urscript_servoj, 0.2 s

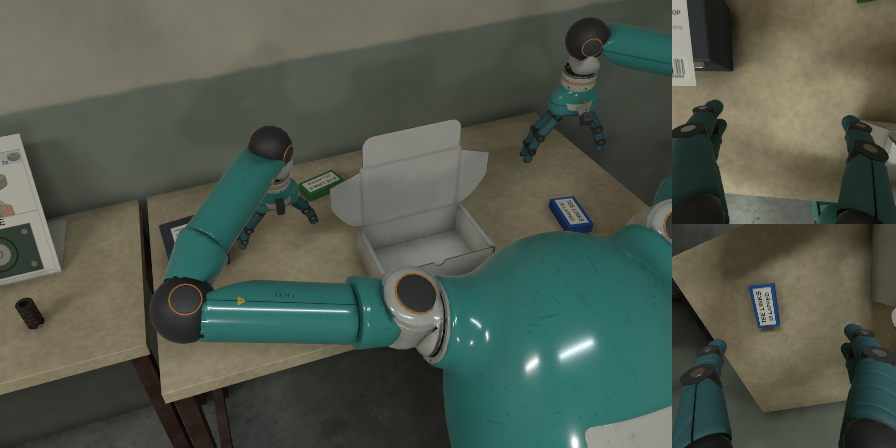R joints 155 87 -83 120 126 -105 -7, 379 -223 185, 3 -4 -100, 24 97 -3, 126, tips 0 -75 146, 12 74 147, -12 74 147. L joints 141 115 -83 126 -75 93 -44, 421 371 118, 27 2 -96, 8 -100 0, 126, tips 0 75 145, 12 -74 147, -12 -74 147. Torso joints 322. Base. Camera -431 458 837, 74 -18 -65, -28 -96 -6
servoj([2.7126, 1.5201, -1.4519, 2.0882, 2.2061, -1.8272, -0.1298]) # right
rq_move(0) # right
set_thumb([0.000, -0.075, 0.146]) # right
set_index([0.012, 0.074, 0.147]) # right
set_middle([-0.012, 0.074, 0.147]) # right
servoj([2.4643, 2.0105, -1.4537, 2.1977, -1.3150, 1.6221, -0.7664]) # left
rq_move(0) # left
set_thumb([0.000, 0.075, 0.145]) # left
set_index([0.012, -0.074, 0.147]) # left
set_middle([-0.012, -0.074, 0.147]) # left
set_torso([0.322])
set_base([0.000, 0.000, 0.0000])

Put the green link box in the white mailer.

servoj([2.6963, 1.5216, -1.4593, 2.1393, 2.1681, -1.8189, 0.1298]) # right
servoj([2.3951, 1.8507, -1.4807, 2.0378, -1.3600, 1.5809, -0.7419]) # left
